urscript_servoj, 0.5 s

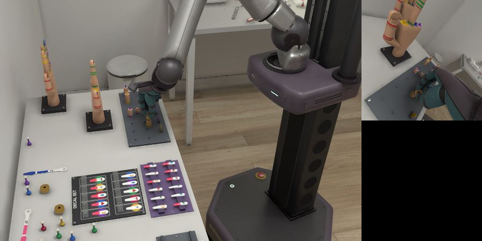R joints 29 48 35 108 -79 63 143, 491 -121 820, 0 1 -100, 7 -100 -1, 6, tips 15 36 124, 24 58 125, 6 58 125, -10 43 56, -22 42 51. Torso joints 653. Base. Camera 922 966 1629, -37 -72 -58, -90 44 1
servoj([0.5133, 0.8338, 0.6134, 1.8916, -1.3865, 1.1022, 2.4876])
rq_move(238)
set_thumb([0.015, 0.036, 0.124])
set_index([0.024, 0.058, 0.125])
set_middle([0.006, 0.058, 0.125])
set_ring([-0.010, 0.043, 0.056])
set_little([-0.022, 0.042, 0.051])
set_torso([0.653])
set_base([0.000, 0.000, 0.0000])

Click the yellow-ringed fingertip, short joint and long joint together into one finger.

servoj([0.5132, 0.8469, 0.6071, 1.8883, -1.3947, 1.0898, 2.4887])
rq_move(255)
set_thumb([0.016, 0.048, 0.120])
set_index([0.023, 0.053, 0.123])
set_middle([0.006, 0.052, 0.123])
set_ring([-0.010, 0.044, 0.055])
set_little([-0.021, 0.041, 0.051])
